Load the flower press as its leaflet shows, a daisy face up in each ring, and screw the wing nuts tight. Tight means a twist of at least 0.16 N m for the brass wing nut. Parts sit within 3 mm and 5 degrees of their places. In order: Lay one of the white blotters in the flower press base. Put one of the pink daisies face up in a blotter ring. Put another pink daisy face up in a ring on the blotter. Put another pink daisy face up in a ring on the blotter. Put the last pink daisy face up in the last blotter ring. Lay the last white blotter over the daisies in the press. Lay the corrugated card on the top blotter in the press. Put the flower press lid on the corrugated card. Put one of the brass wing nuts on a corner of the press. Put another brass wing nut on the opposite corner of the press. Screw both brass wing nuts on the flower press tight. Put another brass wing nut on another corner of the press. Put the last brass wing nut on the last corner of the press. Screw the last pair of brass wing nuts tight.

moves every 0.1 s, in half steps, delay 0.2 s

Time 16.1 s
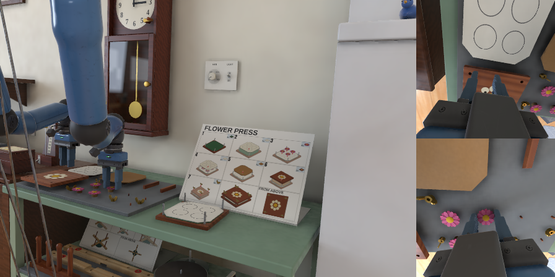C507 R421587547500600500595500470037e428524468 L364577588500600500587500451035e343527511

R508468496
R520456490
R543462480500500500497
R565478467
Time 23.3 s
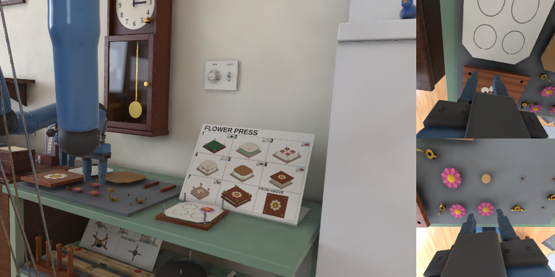C507 R410577530500600500595500470048e426529452 L364577588500600500587500451035e343527511

R500540500
R500532500
R500518500
R500508500
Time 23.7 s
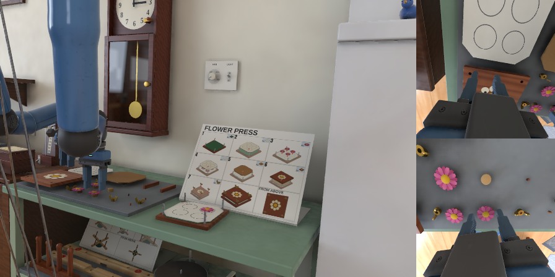C507 R411584530500600500595500470048e427529452 L364577588500600500587500451035e343527511

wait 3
R500500500500500500497
hold
hold
R500498500
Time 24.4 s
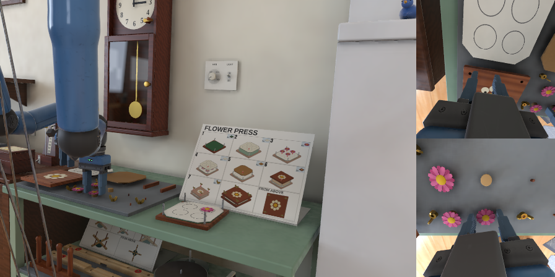C507 R411587530500600500595500470048e427529452 L364577588500600500587500451035e343527511

R500498500500500500497
hold
R500500500500500500497
hold
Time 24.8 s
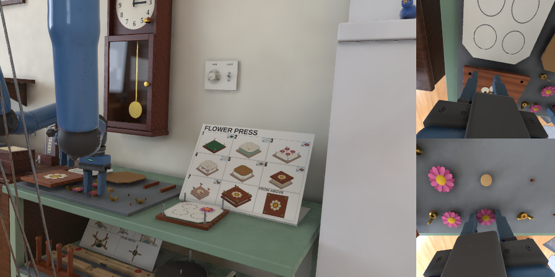C507 R411587530500600500595500470042e427529452 L364577588500600500587500451035e343527511

R500500500500500500497
hold
hold
R498500499500500500497
R498496499
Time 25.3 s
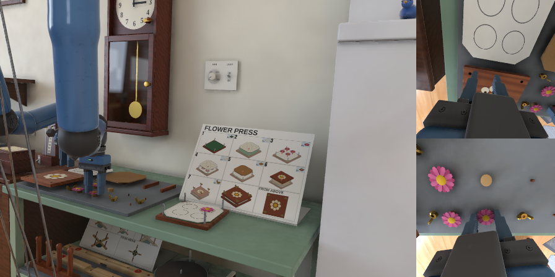C507 R411587530500600500595500470038e427529452 L364577588500600500587500451035e343527511

R500488500
R504476498500500500497
R512460494
R531458486
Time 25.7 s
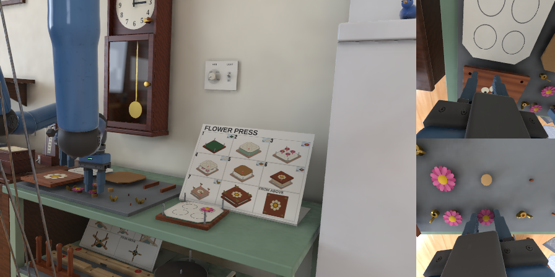C507 R411585530500600500595500470036e427529452 L364577588500600500587500451035e343527511

R557470475500500500497
R579484465500498500500
R593494460
R597500458500498500500
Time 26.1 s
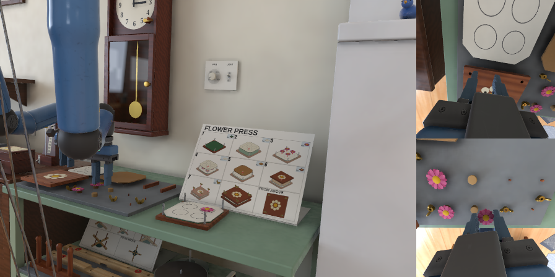C507 R420577526500600500595500470034e428530448 L363577588500600500587500451035e343527511

R598500457498496499497
R598500457
R598500457501498498500
R598502457501498498500
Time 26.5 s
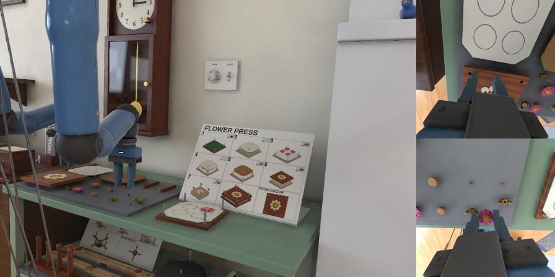C507 R441577517499600500596501472033e431531439 L364577588500600500587500451035e343527511

R598502457498498499500
R598500457498498499500
R600500458500496497500
R600500458
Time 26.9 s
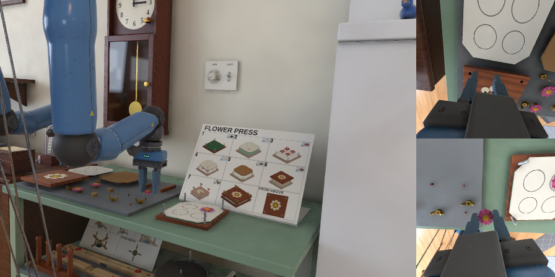C507 R463577507499600500596501474033e432531435 L364577588500600500587500451035e343527511

R600500458498498499500
R597500458498498499500
R596500460
R579500465500498497500
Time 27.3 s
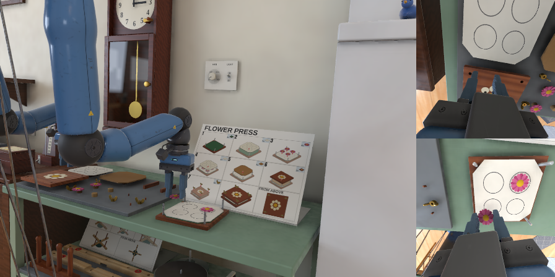C507 R485577498499600500597501476033e434531436 L363577588500600500587500451035e343527511

R555500477
R530500487498498499500
R512498497
hold
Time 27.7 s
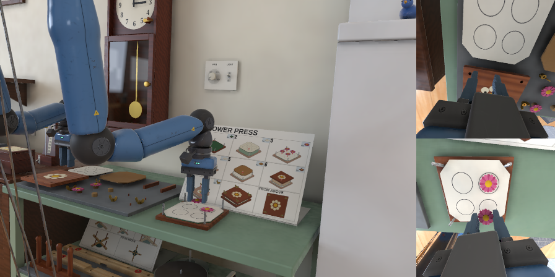C507 R500577491500600500597500477033e439530440 L364577588500600500587500451035e343527511

R500500500
hold
R500504500
R500512500
R500520500
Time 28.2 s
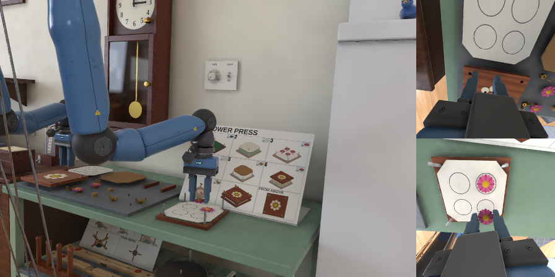C507 R500577491500600500597500477033e440530440 L364577588500600500587500451035e343527511

R499528502
R499534502
R500534500
R500526500
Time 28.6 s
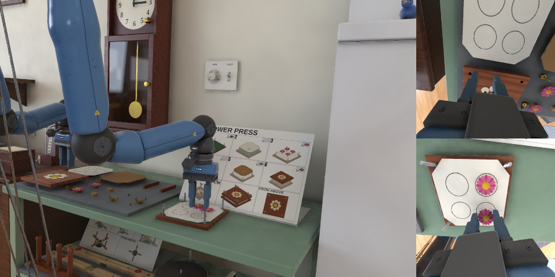C507 R500583491500600500597500477033e440530440 L364577588500600500587500451035e343527511

R500518500
R500510500
hold
hold
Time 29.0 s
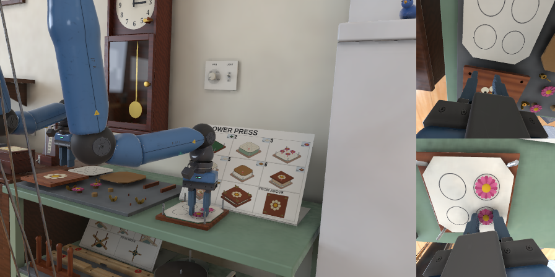C507 R500588491500600500597500477033e439530440 L364577588500600500587500451035e343527511

hold
R500498500500500500515
hold
hold
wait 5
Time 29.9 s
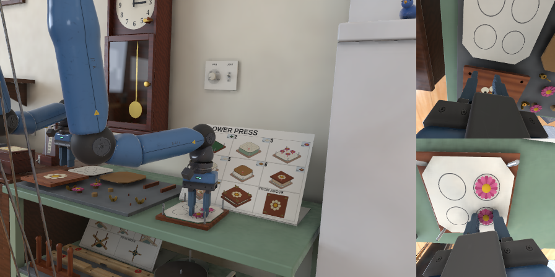C507 R500588491500600500597500477033e439530440 L364577588500600500587500451035e343527511

hold
hold
R500494500
R498486499
R496470499
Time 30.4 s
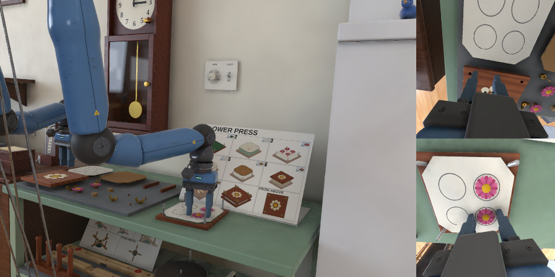C507 R500588491500600500597500477048e439530440 L364577588500600500587500451035e343527511

R490452503500498500500
R472452514500494500500
R446466524500490500500
R425482533500486500500
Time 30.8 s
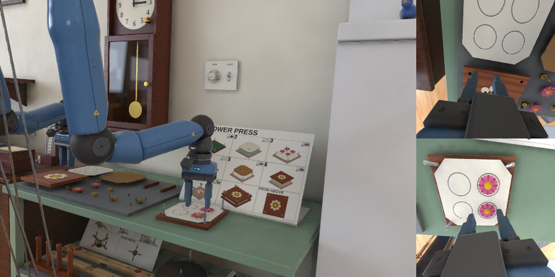C507 R499580492500600500598500478048e439530440 L364577588500600500587500451035e343527511

R412494536500484500500
R407500540500482503500
R406502541500482503500
R406500541500482500500
